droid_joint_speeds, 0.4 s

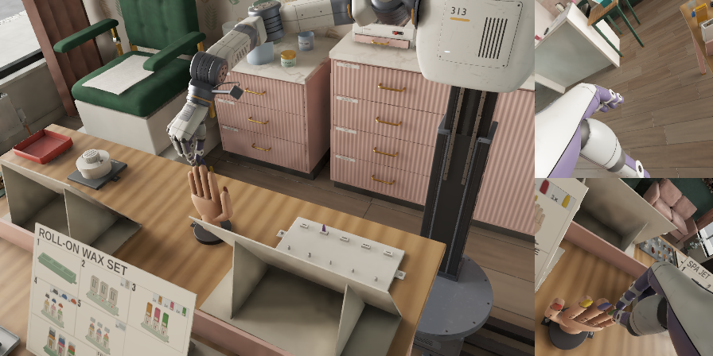R joints 41 75 -40 88 66 -54 21, 581 -528 242, 4 0 -100, 99 -16 4, 0, tips 14 38 125, 16 53 126, 6 45 62, -10 43 56, -22 42 51. L joints 119 63 -93 132 -103 96 -95, 449 250 431, 0 0 -100, -94 -34 0, 96, tips 15 12 123, 21 -106 124, 4 -106 125, -13 -107 122, -28 -104 102. Torso joints 852. Base. Camera 1269 137 913, -65 -43 -62, -50 86 -8

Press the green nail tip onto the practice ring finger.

[0.00, 0.00, 0.00, 0.00, 0.00, 0.00, 0.00, 0.93, 0.002, -0.017, 0.000, -0.002, 0.018, 0.000, 0.000, -0.002, 0.016, 0.001, -0.004, 0.013, 0.000, -0.002, 0.011, 0.00, 0.00, 0.00, 0.00, 0.00, 0.00, 0.00, 0.00, 0.000, 0.000, 0.000, 0.000, 0.000, 0.000, 0.000, 0.000, 0.000, 0.000, 0.000, 0.000, 0.000, 0.000, 0.000, 0.000, 0.000, 0.000, 0.000]
